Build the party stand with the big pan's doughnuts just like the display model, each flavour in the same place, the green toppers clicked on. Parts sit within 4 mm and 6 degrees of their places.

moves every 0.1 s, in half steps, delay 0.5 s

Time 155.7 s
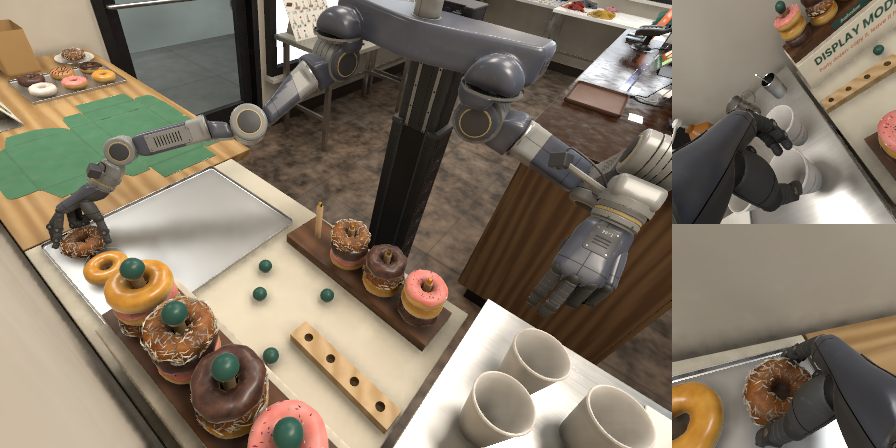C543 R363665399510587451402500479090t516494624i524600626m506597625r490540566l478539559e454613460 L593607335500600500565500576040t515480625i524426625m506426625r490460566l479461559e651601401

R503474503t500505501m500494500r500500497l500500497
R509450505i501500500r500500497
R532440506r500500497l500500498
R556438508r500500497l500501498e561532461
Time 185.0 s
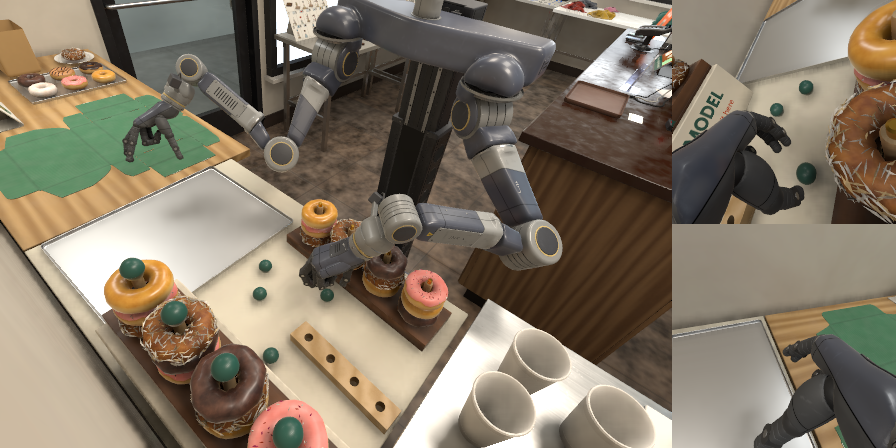C543 R396633446511587451402500479096t515488623i524606624m507607626r490541566l478539559e475632458 L510654371501600500600499500051t514486625i524420625m506420625r490460566l479461559e611621376

R504500501
hold
hold
hold
L501520504t501493500i500505500m500505500
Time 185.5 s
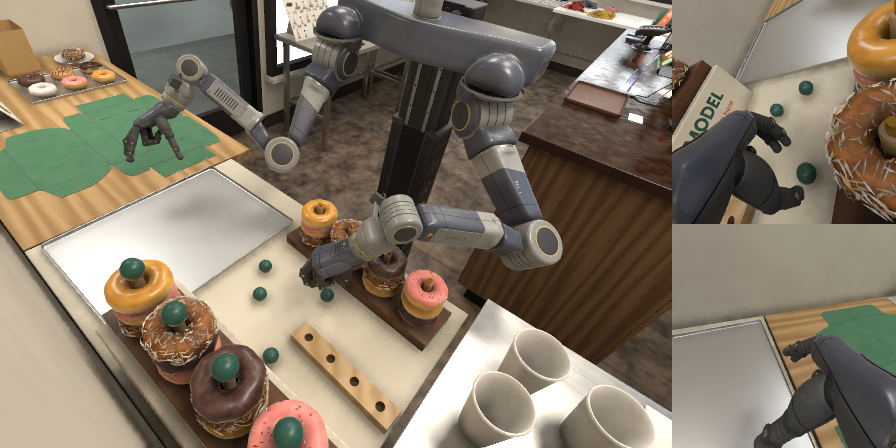C543 R396633446510587451402500479096t515488623i524606624m507607626r490541566l478539559e476633458 L510654371500600500600500500051t514486625i524420625m506420625r490460566l479461559e611622376

L503540505
L503544503t500494500i500505500m500505500
L501538503t500495500i500505500m500505500
L499528502t500495500i500505500m500505500
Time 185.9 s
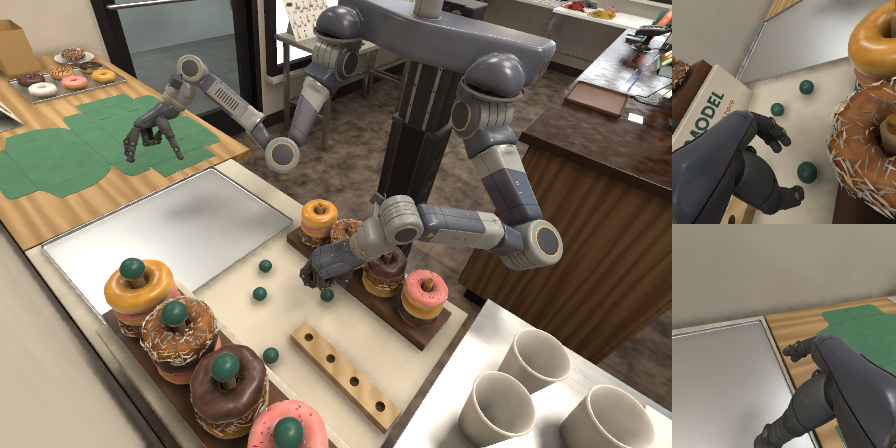C543 R396633446510587451402500479096t515488623i524606624m507607626r490541566l478539559e476633458 L510654370500600500600500500051t514486625i524420625m506420625r490460566l479461559e611621376

L501518503t500495500i500505500m500505500
L502508501t500495500i500505500m500505500
Lt500495499i500505500m500505500
L501500503t500499499i500505500m500505500
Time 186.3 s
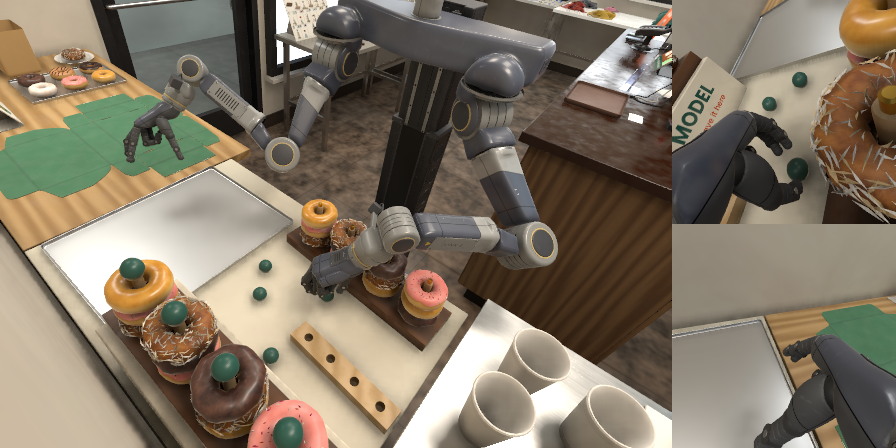C543 R396633446510587451402500479096t515488623i524606624m507607626r490541566l478539559e476633458 L510661371500600500600500500040t515480625i524425625m506425625r490460566l479461559e611625379

Lt500496499i499501500m500501499
Lt501491498i499502499m500502499r500500498l500500499
L502496501t501488498r500500497l500500497
L502476501499498502500t501490498i499503499m500504499l501500497e501486490
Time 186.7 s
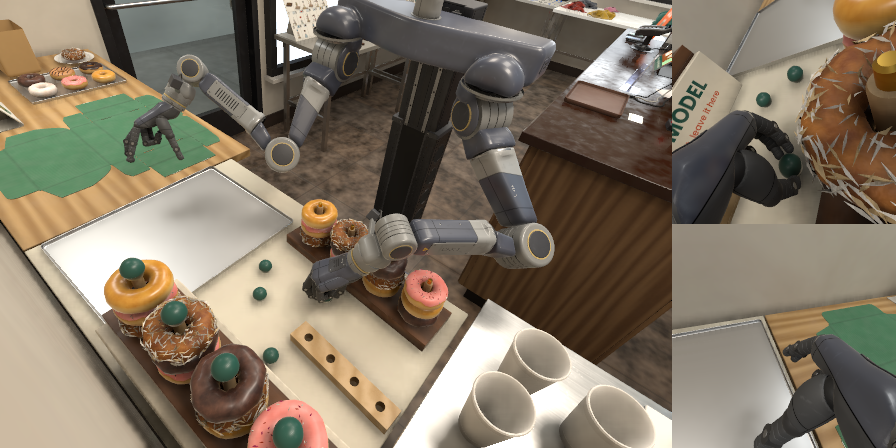C543 R396633446510587451402500479096t515488623i524606624m507607626r490541566l478539559e476633458 L510665371500600500600500500027t515474625i524432625m506432625r490460566l479461559e612627381

L504452499i499504499r500500497
L518432489500496500500t500492498i499505499m500505498r500500497l501499498
L532420479500494500500l500500498
L549420472500494500500r500500497l500500498
